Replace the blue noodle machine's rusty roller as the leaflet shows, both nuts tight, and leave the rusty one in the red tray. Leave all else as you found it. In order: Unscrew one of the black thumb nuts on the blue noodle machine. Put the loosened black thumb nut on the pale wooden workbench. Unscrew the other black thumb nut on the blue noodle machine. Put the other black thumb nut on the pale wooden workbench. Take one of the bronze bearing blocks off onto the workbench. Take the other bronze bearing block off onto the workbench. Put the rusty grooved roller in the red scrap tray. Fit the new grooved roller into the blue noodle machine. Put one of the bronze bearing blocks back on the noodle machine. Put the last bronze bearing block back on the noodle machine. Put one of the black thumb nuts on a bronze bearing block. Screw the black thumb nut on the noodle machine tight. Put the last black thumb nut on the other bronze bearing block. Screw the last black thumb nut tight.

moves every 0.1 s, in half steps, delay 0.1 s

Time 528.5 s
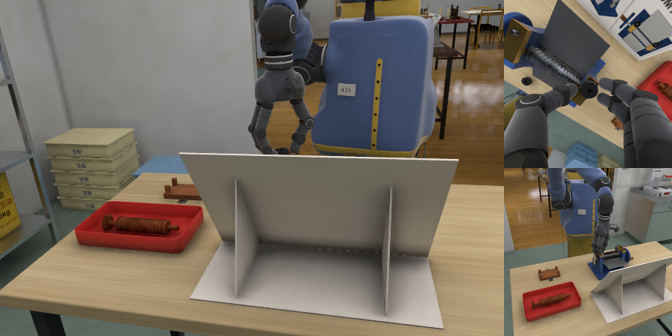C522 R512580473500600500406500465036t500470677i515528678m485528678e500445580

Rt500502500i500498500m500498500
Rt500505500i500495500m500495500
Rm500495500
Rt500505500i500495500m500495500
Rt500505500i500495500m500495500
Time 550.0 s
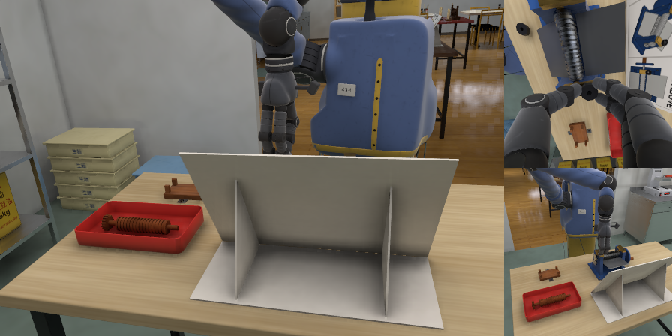C522 R512581473500600500456500410021t500477676i515518677m485524678e465473572

Rt500497500i500503500m500505500
Rt500492500i500510500m500505500
Ri500512501
Ri500512501
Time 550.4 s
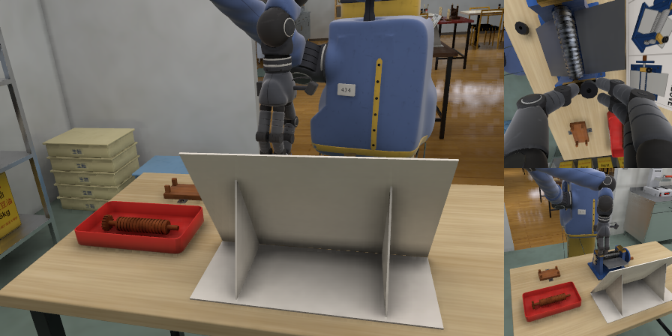C522 R511581473500600500455500411034t500471676i515525677m485529678e464474572

Ri500504501
R504494501t500500501
R504478501i500498500
R507460504500496500500e514480509
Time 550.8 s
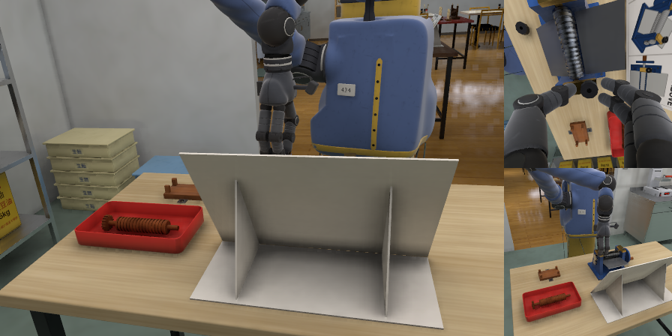C522 R512580473500600500455500411040t500468676i515532678m485530678e465473572

R530456520500474500500e521470515
R558464537500450500500e522468517
R585476551499426502500e524466516
R600486562499410502500e527464515
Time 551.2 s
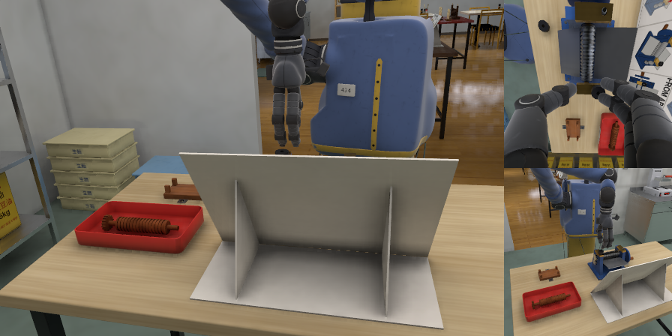C522 R520572478500600499480500402040t500468677i515531678m485530678e468467576

R606490569502404501500e531464516
R605492568502404501500e533468514
R605498568503404499500e532472510
R603510566503404499500e532476504
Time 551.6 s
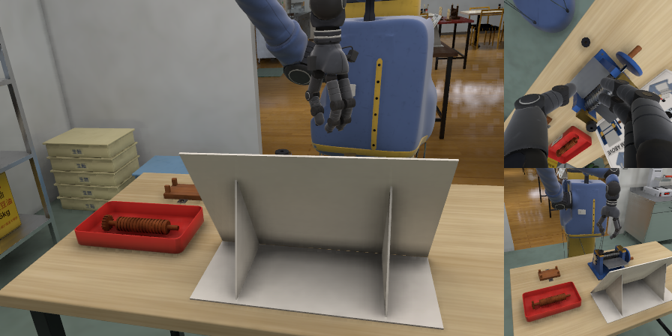C522 R540570491499600499543500410040t500468677i515531678m485530678e476458580

R583546551501412498500e522498484
R556586534503428499500e508522461
R528612517503448499500e498542445
R509618505501466498500e489552442
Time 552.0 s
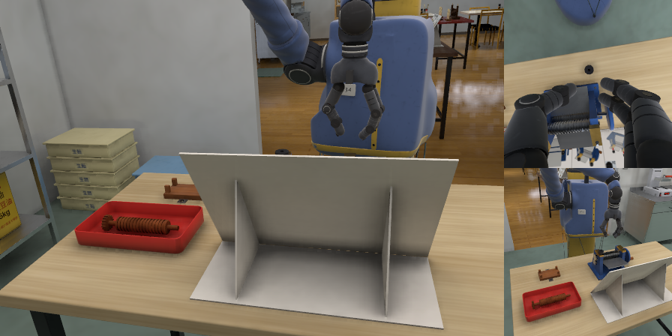C522 R558584503499600500592501460040t500468677i515531678m485530678e483456577

R503608503501478498500e487552446
R502586501498486499500e491546453
R501562503498492499500e492536466
R504540501
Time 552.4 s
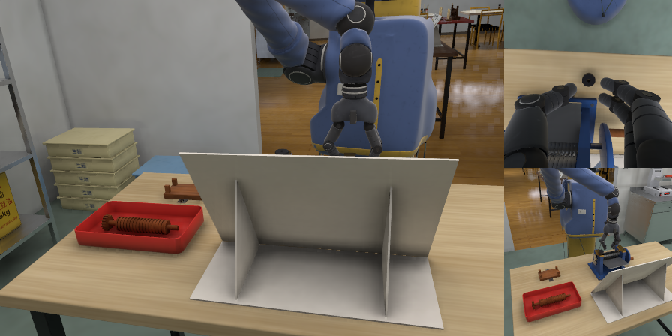C522 R559606503500600500597500475040t500468677i515531678m485530678e482466565

R502520501
hold
hold
hold
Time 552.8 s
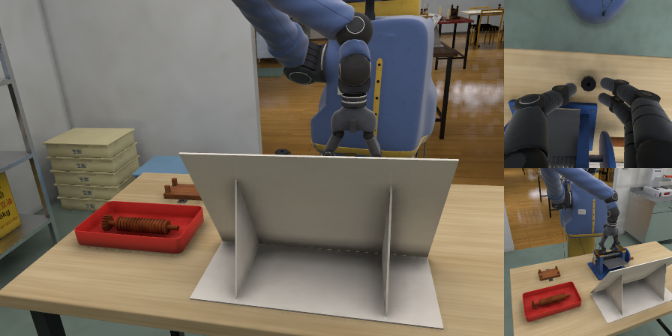C522 R559610503500600500597500476040t500468677i515531678m485530678e481469562

R501512503
R501526503
R501530503
R501524503
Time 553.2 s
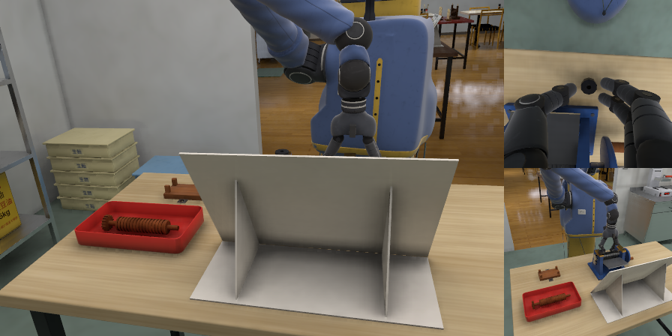C522 R558614504500600500597500475040t500468677i515531678m485530678e481471561

R503514503499500502500
hold
hold
hold
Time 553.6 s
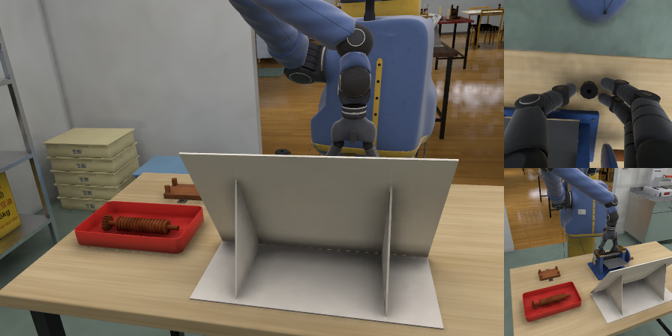C522 R559617504500600500597500475040t500468677i515531678m485530678e481473558

Rt500506500i500491500m500491500
Ri500489500m500489500
Rt500506500i500495500m500494500
Rt500506500i500495500m500496500
